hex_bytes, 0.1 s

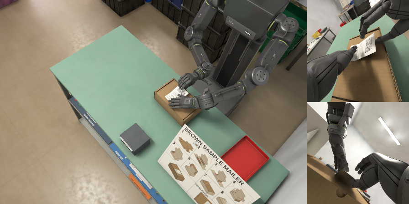R 211 1167 730, -69 47 -55, -37 -88 -30, 25, tips 13 19 104, 16 58 105, 3 55 105, -10 52 102, -23 57 92. L 225 1210 645, 9 99 12, 94 -5 -33, 24, tips 47 -87 63, 22 -118 85, 7 -129 86, -14 -122 82, -34 -104 70. Base. Camera 2084, 4 88 48, 100 -4 0

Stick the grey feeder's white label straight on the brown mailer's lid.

7F17D973B80080D7FAA348077CE7FB8058247FE8018378007FA8327FE8008387F9800800800800800800B818008008007FF813813800800800800800800800800800800800800
